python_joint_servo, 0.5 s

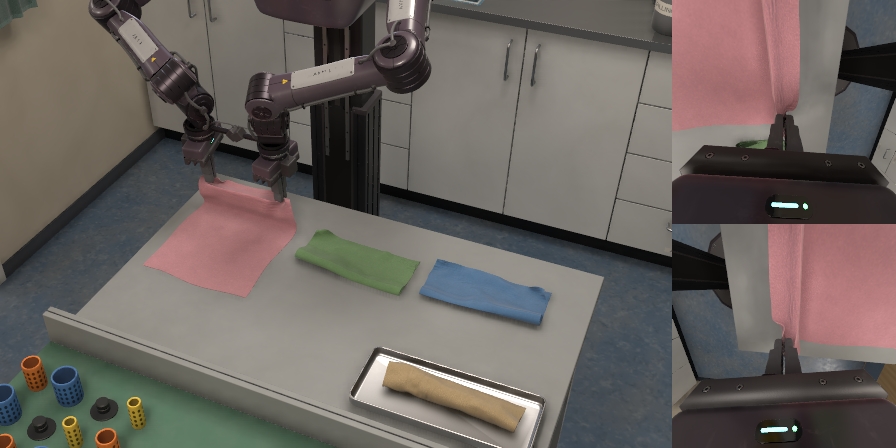R joints 50 37 -79 100 -84 -28 52, 355 -133 924, -11 0 -99, 99 12 -11, 2. L joints 68 22 -103 95 -72 -16 65, 357 49 925, -11 0 -99, -99 12 10, 2. Torso joints 907. Base. Camera 1716 819 2069, -71 -33 -62, -41 91 -1
right.servo_j([0.871, 0.647, -1.378, 1.739, -1.465, -0.486, 0.904])
right.gripper.move(0.002)
left.servo_j([1.195, 0.377, -1.795, 1.659, -1.262, -0.280, 1.142])
left.gripper.move(0.002)
torso.move(0.907)
base.move(0.000, 0.000, 0.000)

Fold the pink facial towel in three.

right.servo_j([1.034, 0.580, -1.511, 1.556, -1.407, -0.314, 1.078])
right.gripper.move(0.003)
left.servo_j([1.226, 0.318, -1.783, 1.461, -1.279, -0.151, 1.268])
left.gripper.move(0.003)
torso.move(0.905)
